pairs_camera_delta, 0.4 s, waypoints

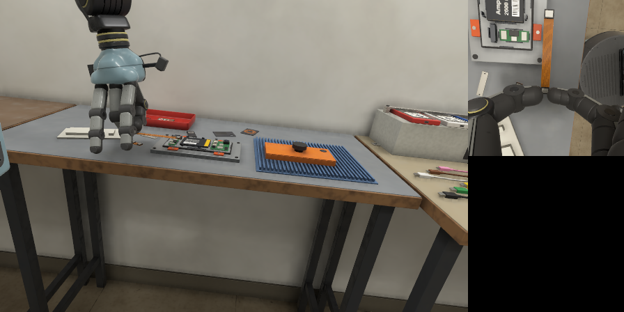R -225 -55 626, 11 94 33, -5 34 -94, 5, tips 0 -16 158, 30 112 167, 0 12 160, -30 111 168. Camera 254, 10 -92 -37

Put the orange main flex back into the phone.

position x=+72 y=-7 z=+40 rotation rx=+0.0 ry=+0.1 rz=+0.0 grip=-5 thumb thumb_x=+0 thumb_y=+1 thumb_z=-1 index index_x=+0 index_y=-2 index_z=+1 middle middle_x=+0 middle_y=-3 middle_z=-1 ring ring_x=+0 ring_y=+0 ring_z=+0
